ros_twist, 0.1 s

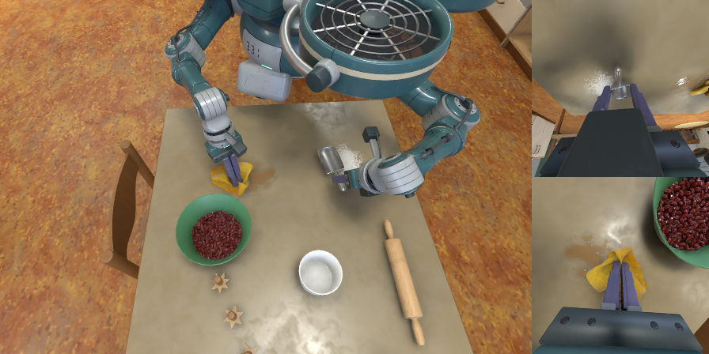R 360 115 600, 8 29 -95, 97 -26 0, 3. L 191 329 647, -28 -41 -87, 83 -56 0, 36. Camera 580 422 1249, -37 -34 -86, -67 74 0

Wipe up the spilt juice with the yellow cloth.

right_twist: {linear: {x: -0.024, y: 0.036, z: 0.000}, angular: {x: 0.00, y: 0.00, z: 0.00}}
right_gripper: {position: 0.000}
left_twist: {linear: {x: 0.000, y: 0.000, z: 0.000}, angular: {x: 0.00, y: 0.00, z: 0.00}}
left_gripper: {position: 0.036}
